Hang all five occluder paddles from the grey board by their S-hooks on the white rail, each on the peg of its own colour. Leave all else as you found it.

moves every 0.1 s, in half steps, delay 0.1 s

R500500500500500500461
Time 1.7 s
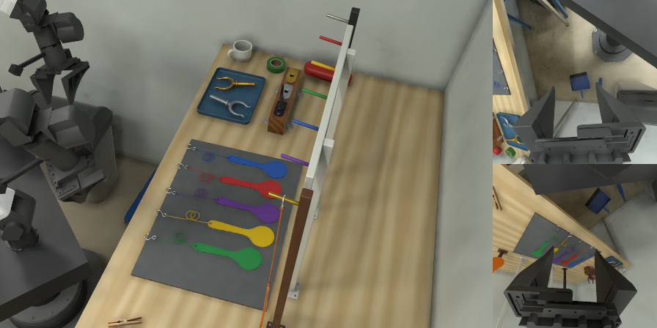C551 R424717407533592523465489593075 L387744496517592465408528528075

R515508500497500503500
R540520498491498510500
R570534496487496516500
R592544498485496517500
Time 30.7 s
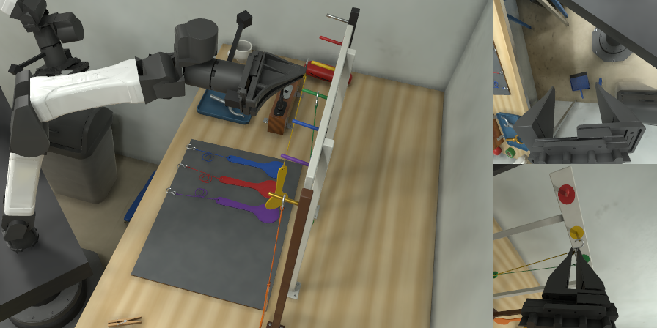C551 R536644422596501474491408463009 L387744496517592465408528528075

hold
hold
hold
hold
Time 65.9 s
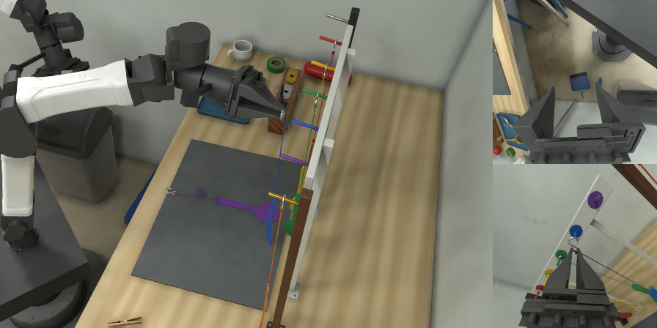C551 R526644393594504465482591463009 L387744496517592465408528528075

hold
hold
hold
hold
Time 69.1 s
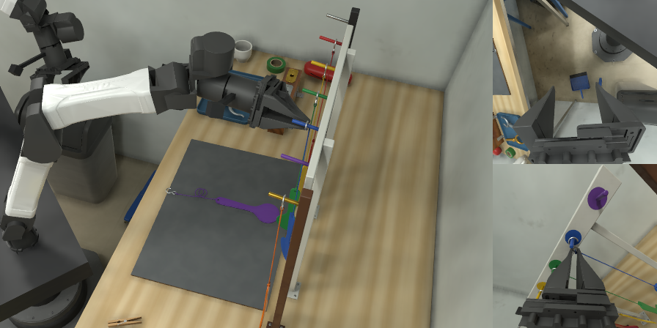C551 R535646390593504464482591463009 L387744496517592465408528528075

hold
R502500495
hold
hold
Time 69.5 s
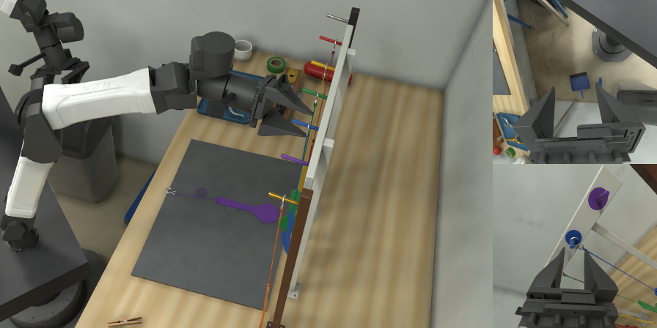C551 R535646389593504464482591463036 L387744496517592465408528528075

hold
hold
hold
R488502503
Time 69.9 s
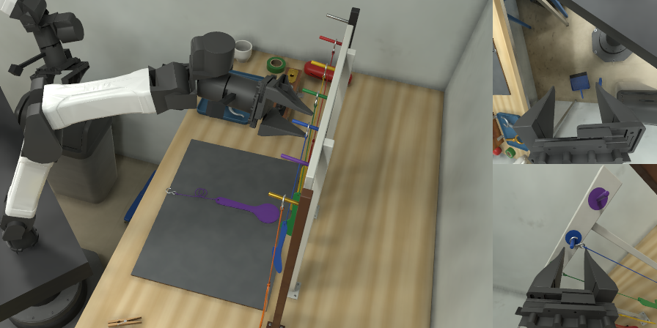C551 R535646390593504464482591463036 L387744496517592465408528528075

R474504506501500502500
R452506510510504502500
R436504518520506500500
R428512526529510501500
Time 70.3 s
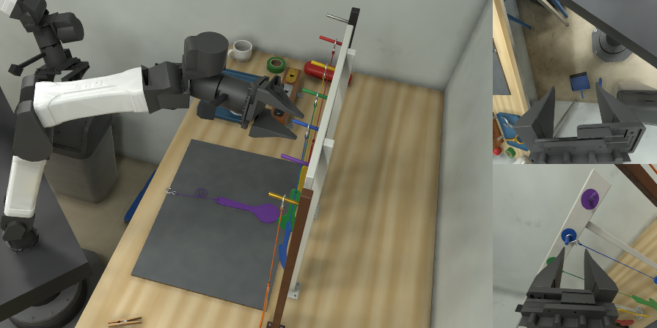C551 R530647391593506463480592466036 L387744496517592465408528528075

R427524527538514501500
R430536525540516503500
R436546527542518502500
R439552530540518503500
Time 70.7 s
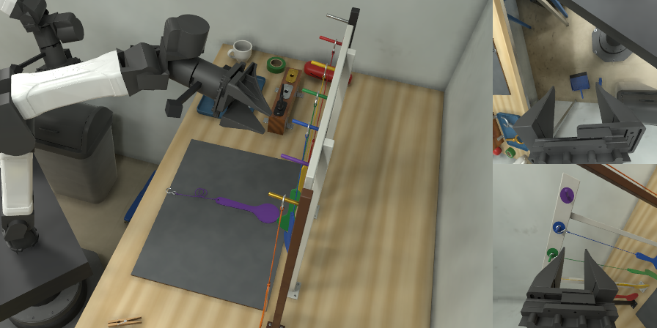C551 R518652396589516458478597490036 L387744496517592465408528528075

R440556534542518502500
R444556532541518500500
R445556530541520500500
R449556533541520500500
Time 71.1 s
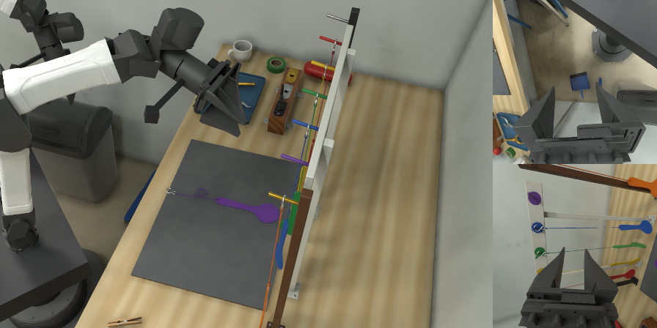C551 R508663402584529454477596519036 L387744496517592465408528528075

R449554534540520498500
R457554536540520496500
R460558534540520498500
R462560533540522498500
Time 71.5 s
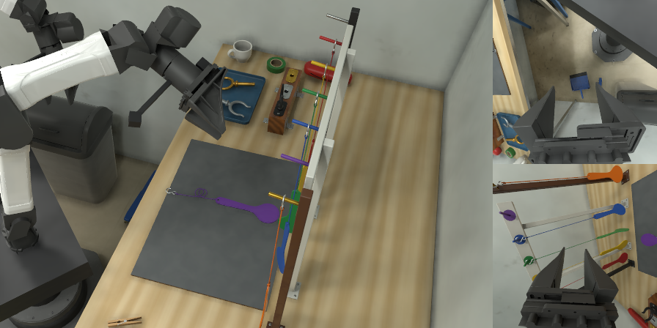C551 R499674408578541453482587546036 L387744496517592465408528528075

R462564533540522498500
R465566535539522501500
R465572536540520503500
R465574535538520503500
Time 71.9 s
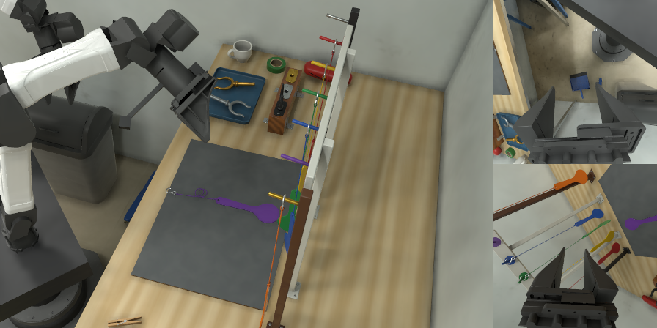C551 R492685414572552455491572569036 L387744496517592465408528528075

R465574535538522503500
R465574535539522505500
R466572534539522505500
R468572531537524506500
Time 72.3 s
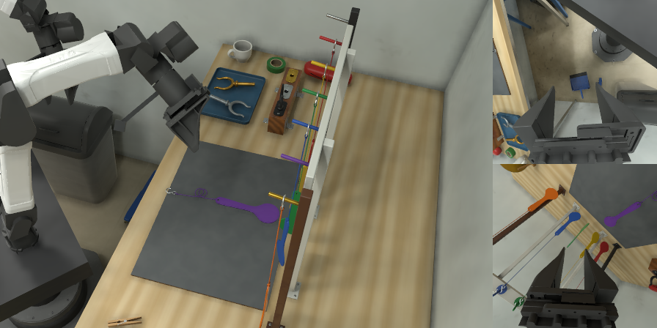C551 R486699421565565460501552585036 L387744496517592465408528528075

R468570531537524506500
R469568530538526508500
R469570530537526510500
R470570532535526511500
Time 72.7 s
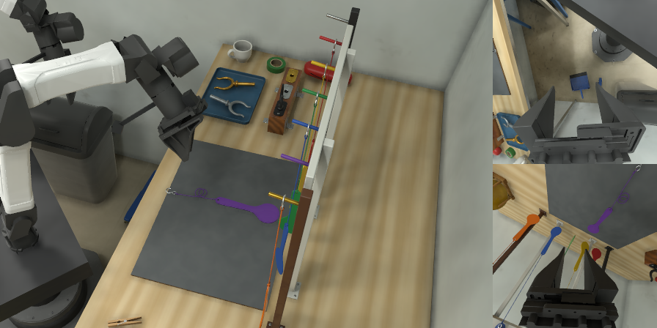C551 R481713426555576466514531594036 L387744496517592465408528528075

R471574530533526512500
R474576526532528515500
R476578525532530515500
R476578525531532517500
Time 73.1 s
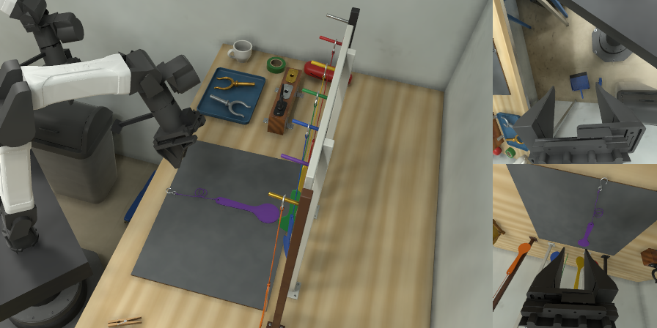C551 R476726432544587476528512595036 L387744496517592465408528528075

R475582524528532521500
R477584523526532521500
R481586521525532522500
R484586518523532523500
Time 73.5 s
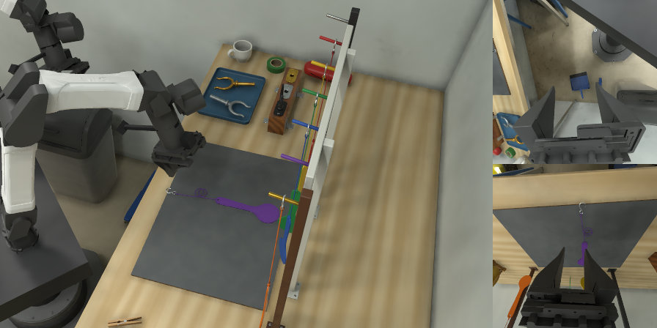C551 R471741436529595485547500588036 L387744496517592465408528528075

R487584514521532524500
R488578512519534525500
R491570508517532525500
R493556505514528522500
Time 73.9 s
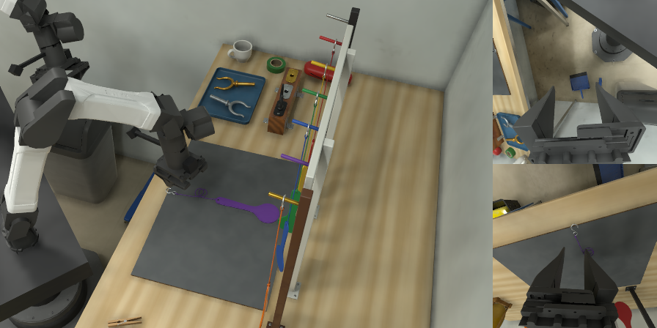C551 R469755439512599494564497577036 L387744496517592465408528528075

R496544500510522518500
R497526499505512511500
R500512500502506506500
hold
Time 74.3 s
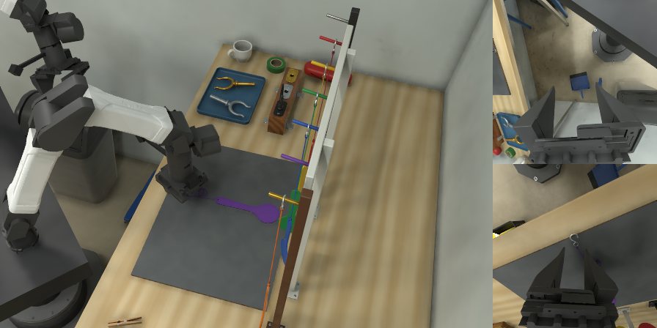C551 R468762439502600498573500569036 L387744496517592465408528528075

hold
hold
hold
hold
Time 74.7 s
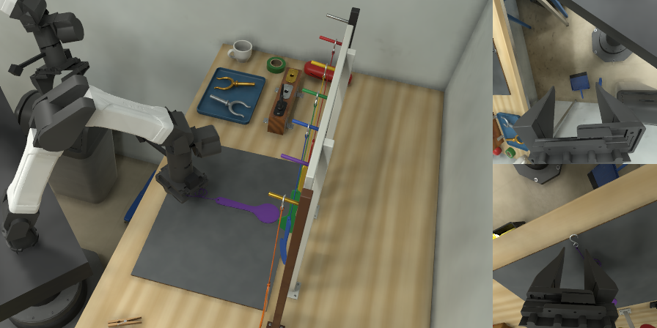C551 R468762439502600498573500568036 L387744496517592465408528528075

hold
hold
R503518497501502502500
R504530494502504504500
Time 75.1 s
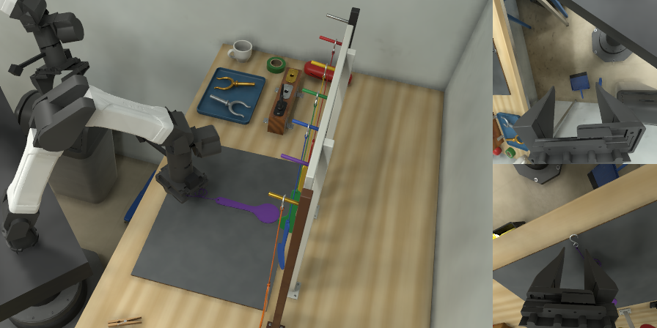C551 R468762439502600498573500568036 L387744496517592465408528528075

R504534494
R501528497
R498520501
R497516499
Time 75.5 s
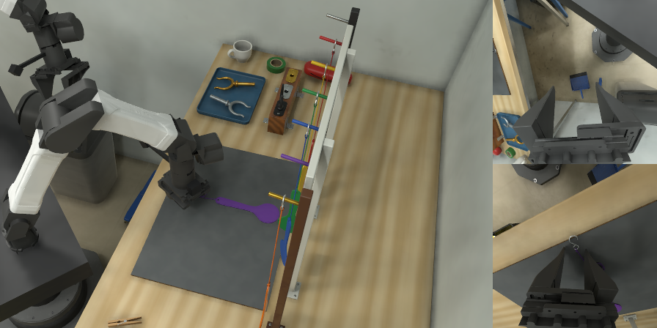C551 R469767439501600499574500567036 L387744496517592465408528528075

R498512496
hold
hold
hold
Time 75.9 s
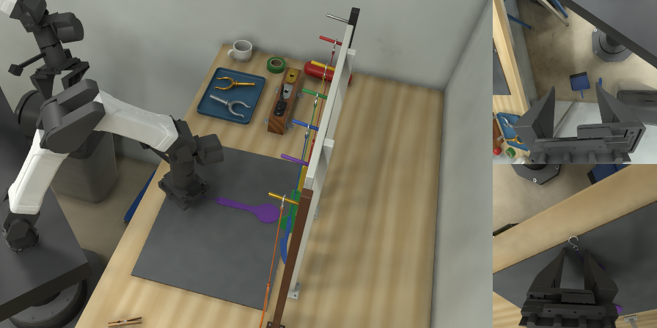C551 R469768439501600499574500567036 L387744496517592465408528528075

hold
R499498498
R500490500500500500500
R499490503
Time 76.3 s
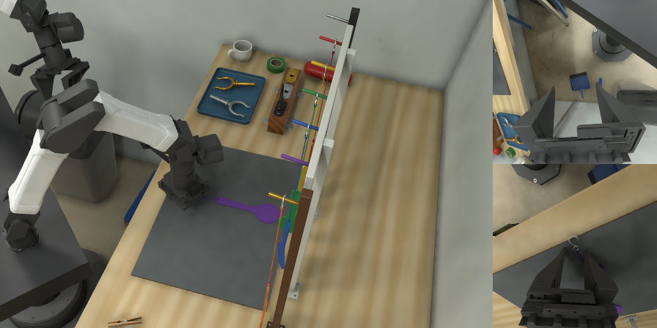C551 R469767438501600499574500567036 L387744496517592465408528528075

R500494506
R502494506
hold
hold
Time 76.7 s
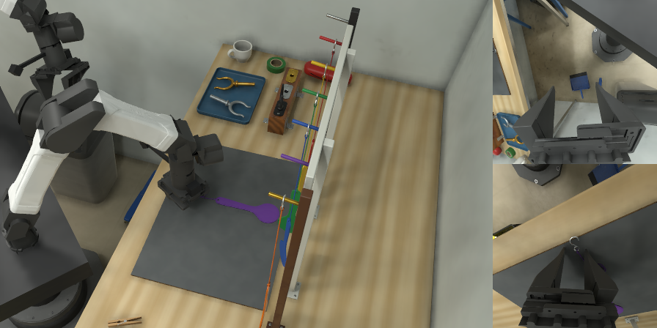C551 R469767439500600498574501567036 L387744496517592465408528528075

hold
hold
R500502504499500498500
R500508504
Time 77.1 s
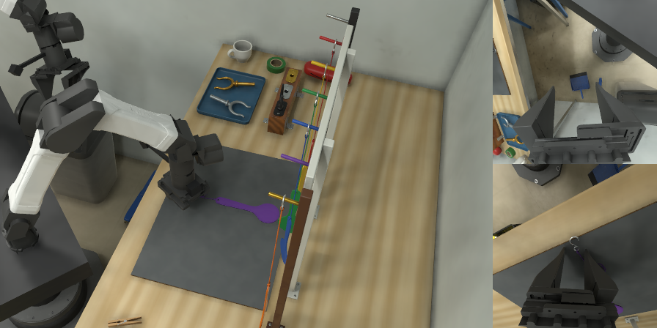C551 R469767439500600498574501567036 L387744496517592465408528528075

R500512504
R499514503
hold
R498514501
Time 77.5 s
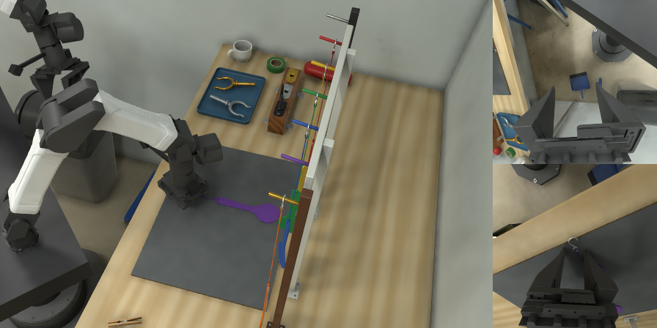C551 R469768439501600498574500567036 L387744496517592465408528528075

hold
hold
hold
R496514502498500501464
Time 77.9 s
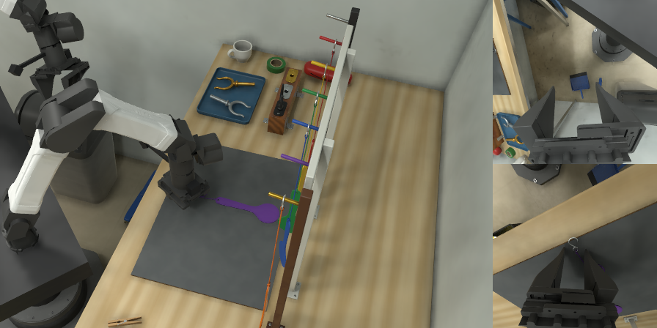C551 R469768439501600498574500567036 L387744496517592465408528528075

hold
hold
hold
hold
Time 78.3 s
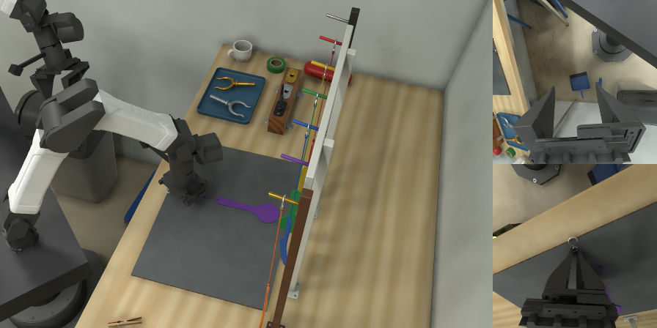C551 R469768439501600498574500567009 L387744496517592465408528528075

hold
hold
R507490497492494497500
R521464493485488491500
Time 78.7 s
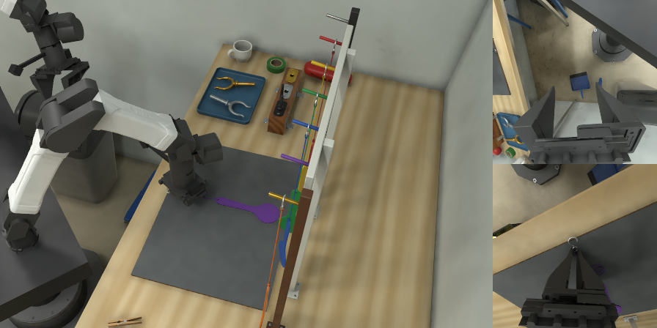C551 R469768439501600498574500567009 L387744496517592465408528528075

R535438491479482485500
R546418491474478479500
R553406491470474476500
R553402491470474476500
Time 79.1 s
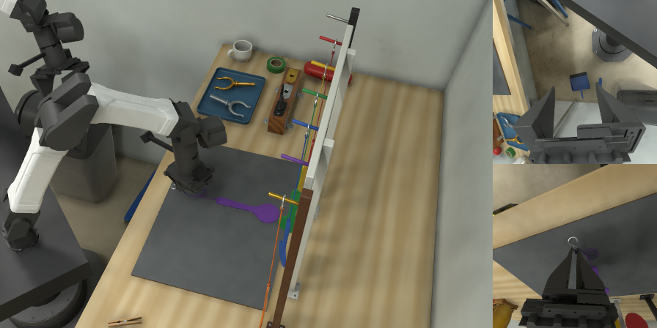C551 R475757437511598484566505575009 L387744496517592465408528528075

R551402492471472478500
R553402491471472478500
R552404489471472478500
R551410487471472478500
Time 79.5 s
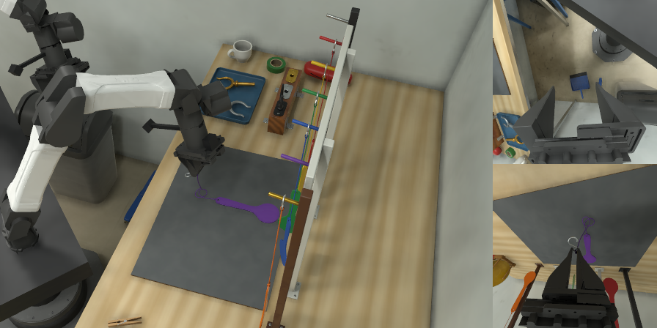C551 R485740436529591469553511584009 L387744496517592465408528528075

R548416486470472480500
R549416488470472480500
R549418488470474480500
R552418489469474478500
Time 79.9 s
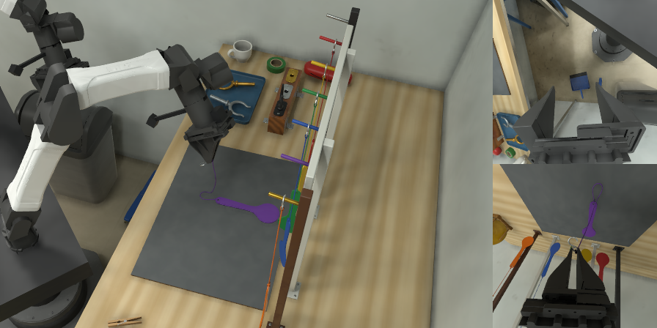C551 R494723433547579461540521589009 L387744496517592465408528528075

R553416491467474479500
R556412494467474479500
R556412494468474481500
R553414493466476482500
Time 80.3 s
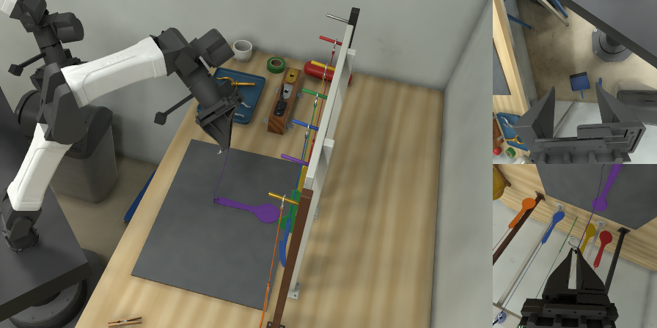C551 R504707431564563456528535589009 L387744496517592465408528528075

R551416492464478481500
R548414490464478481500
R545414489464480483500
R540408492464480483500
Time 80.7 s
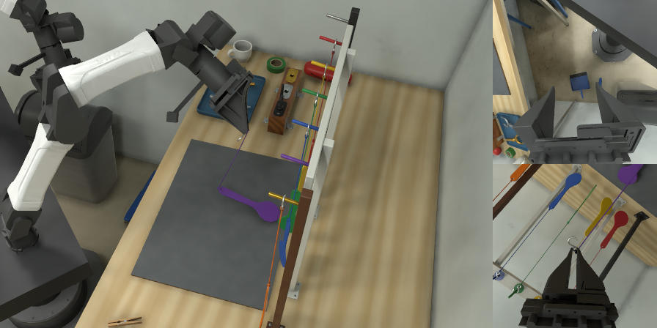C551 R514693429577544454520552583009 L387744496517592465408528528075

R536400493464480481500
R534396492464480481500
R529398492462482481500
R528402490461484484500
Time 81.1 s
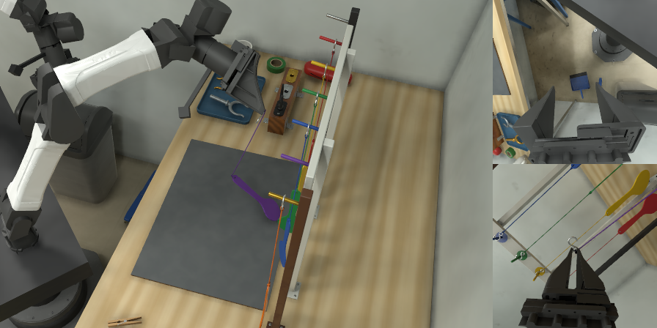C551 R521676428587525457515569571009 L387744496517592465408528528075

R525408487460484489500
R523408484459484491500
R518404471460486493500
R511402454461488495500
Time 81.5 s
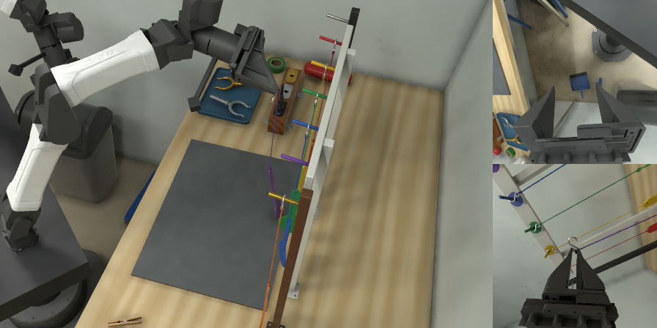C551 R526661427592509462513584552009 L387744496517592465408528528075

R502414432461492499500
R494432414460496502500
R486452406459498506500
R484470405458498509500
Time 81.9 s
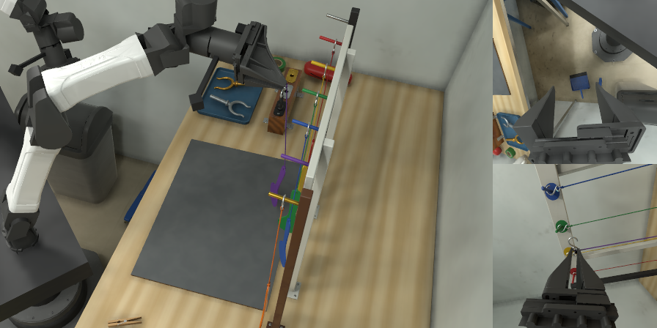C551 R527648414594501466509595529009 L387744496517592465408528528075

R483480407460500513500
R483486407461500516500
R482484406462502518500
R480486406462504518500
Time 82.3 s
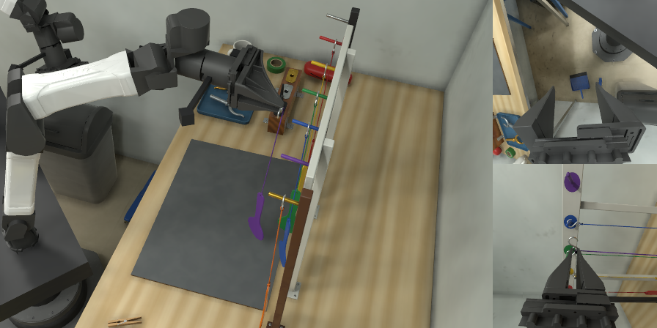C551 R525646397594502465499600503009 L387744496517592465408528528075

R480488406463506520500
R483492409463506520500
R489494422463504520500
R492498440465502519500
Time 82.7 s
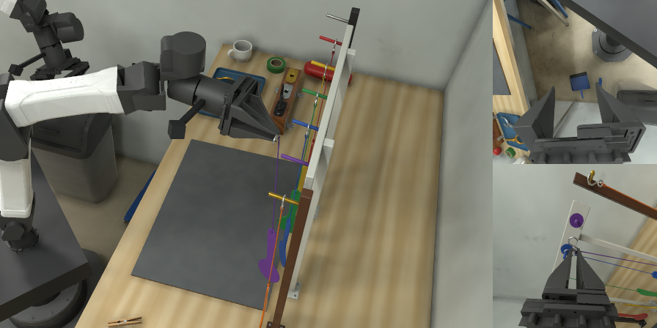C551 R522645380592505461486597480009 L387744496517592465408528528075

R497498467473500514500
R497496484482498510500
hold
R497494497
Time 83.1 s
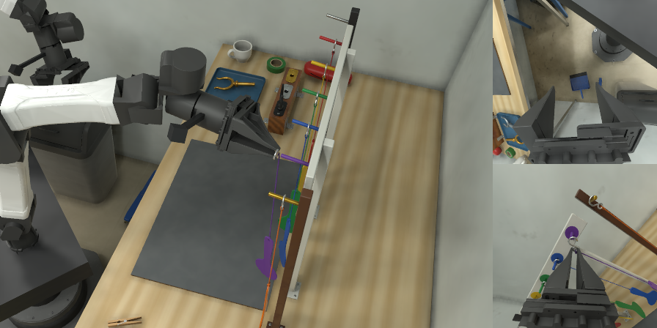C551 R522645374591508460477591465009 L387744496517592465408528528075

hold
hold
hold
hold
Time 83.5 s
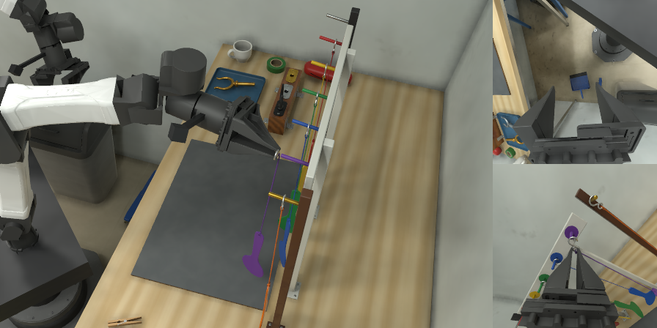C551 R522646374591508460476590465009 L387744496517592465408528528075

hold
hold
hold
hold
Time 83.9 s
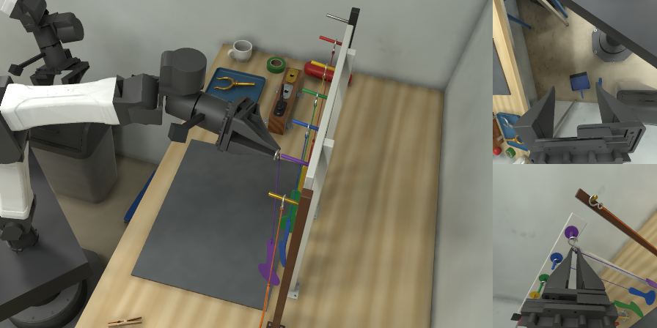C551 R522646374591508460476590465009 L387744496517592465408528528075

hold
hold
hold
hold
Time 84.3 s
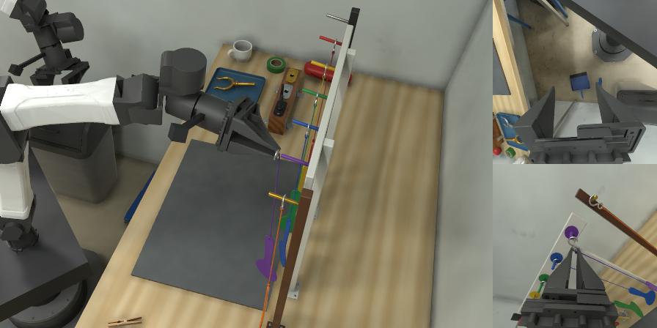C551 R522646374591508460476590465009 L387744496517592465408528528075

hold
hold
hold
hold
